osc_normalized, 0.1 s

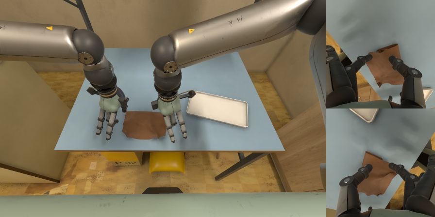R 440 -25 71, 7 -5 -100, -94 -35 -5, 38, tips 0 -29 145, 23 102 129, 0 27 147, -23 100 131. L 450 172 70, 3 0 -100, 90 -44 2, 38, tips 0 29 145, 23 -101 130, 0 -27 147, -23 -103 129. Base. Camera 127 0 577, 57 -1 -82, -1 -100 0

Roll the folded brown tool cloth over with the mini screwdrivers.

[0.018, 0.004, -0.008, 0.023, 0.015, -0.123, 0.39, 0.000, 0.000, 0.000, 0.000, 0.000, 0.000, 0.000, 0.000, 0.000, 0.000, 0.000, 0.000, 0.013, -0.002, -0.008, 0.001, 0.008, 0.110, 0.40, 0.000, 0.000, 0.000, 0.000, 0.000, 0.000, 0.000, 0.000, 0.000, 0.000, 0.000, 0.000, 0.000, 0.000, 0.000]
